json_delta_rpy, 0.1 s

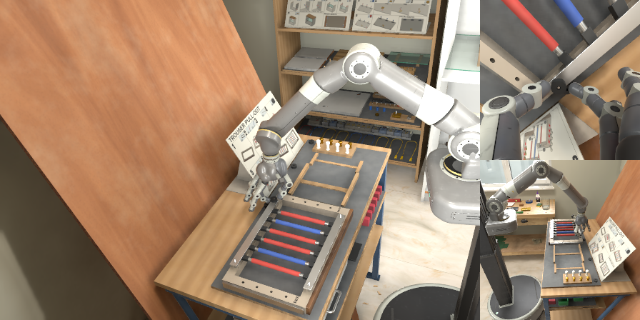R 689 -54 946, 3 2 -100, 87 49 4, 28, tips 0 -27 175, 30 96 176, 0 24 178, -30 98 176. Base. Camera 373 1226 2060, 26 -78 -58, -97 -23 -12

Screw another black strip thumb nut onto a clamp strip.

{"arm": {"position": {"x": -0.8, "y": -0.4, "z": 11.7}, "rotation": {"roll": 0.0, "pitch": 0.0, "yaw": -1.1}, "grip": 0.19}}
